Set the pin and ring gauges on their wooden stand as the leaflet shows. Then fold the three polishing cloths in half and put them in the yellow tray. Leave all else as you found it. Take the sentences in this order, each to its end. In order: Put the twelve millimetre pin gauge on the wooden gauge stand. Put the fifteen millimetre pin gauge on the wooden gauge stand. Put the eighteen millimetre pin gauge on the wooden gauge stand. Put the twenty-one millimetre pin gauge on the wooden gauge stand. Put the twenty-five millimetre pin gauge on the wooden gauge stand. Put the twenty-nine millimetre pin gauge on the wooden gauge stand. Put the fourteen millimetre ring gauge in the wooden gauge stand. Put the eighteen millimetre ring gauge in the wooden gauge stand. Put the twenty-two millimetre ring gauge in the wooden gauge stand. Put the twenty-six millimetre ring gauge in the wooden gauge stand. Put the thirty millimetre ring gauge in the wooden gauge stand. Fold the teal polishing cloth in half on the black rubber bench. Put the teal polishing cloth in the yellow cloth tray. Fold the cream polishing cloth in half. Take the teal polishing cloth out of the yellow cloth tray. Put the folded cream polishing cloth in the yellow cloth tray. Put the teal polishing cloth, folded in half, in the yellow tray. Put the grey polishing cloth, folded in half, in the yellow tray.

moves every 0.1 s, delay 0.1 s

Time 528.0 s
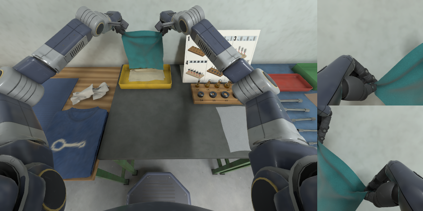C555 R507572415480585549469447579000t512539625i517549625m504550627r487547622l472549609e573569312 L455573419508585552487553416000t516455624i523447626m504452625r488453622l472451610e405560305 E500554

R501503520503503501500 L498502514503500500500
R502503516 L499502511503500500500
R502502511501502500500 L499501508
R502500505501501500500
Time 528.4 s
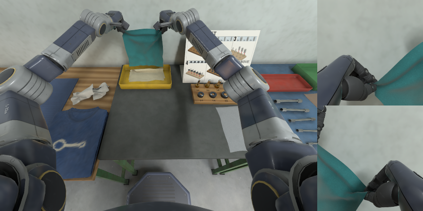C555 R506574424481583553472444578000t512539625i517549625m504550627r487547622l472549609e566568314 L455574426509583555487556418000t516455624i523447626m504452625r488453622l472451610e409561308 E500554

L499499500501499500500
hold
hold
R503501499500501500500
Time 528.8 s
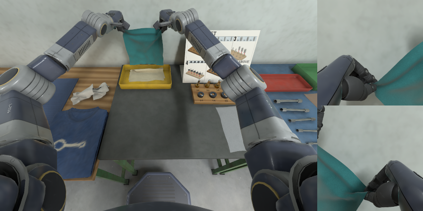C555 R506574426481582553473443578000t513539625i517549625m504550627r487547622l472549609e565567314 L455574427509582556487557419000t516455624i523447626m504452625r488453622l472451610e410561308 E500554

hold
R502501498
hold
hold
